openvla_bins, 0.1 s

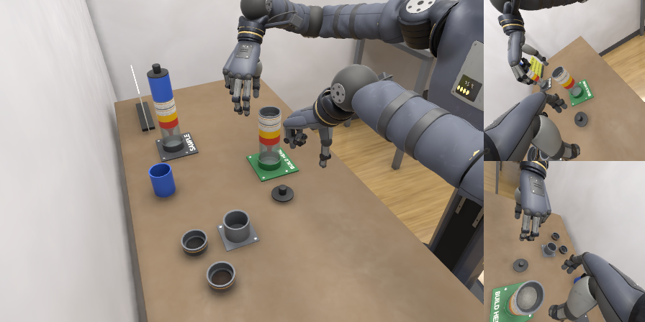R 19 -147 833, 6 78 63, -37 60 -71, 72, tips 15 3 125, 24 90 125, 6 90 125, -10 40 65, -21 39 58. L 144 -21 732, 5 78 63, 54 51 -68, 71, tips 15 -3 124, 24 -89 125, 6 -89 125, -10 -40 66, -21 -40 59. Camera 630, -5 -78 -63

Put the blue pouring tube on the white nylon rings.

111 136 127 128 133 133 191 128 128 128 128 128 128 128 128 128 128 128 128 128 128 128 128 128 128 128 128 128 189 128 128 128 128 128 128 128 128 128 128 128 128 128 128 128
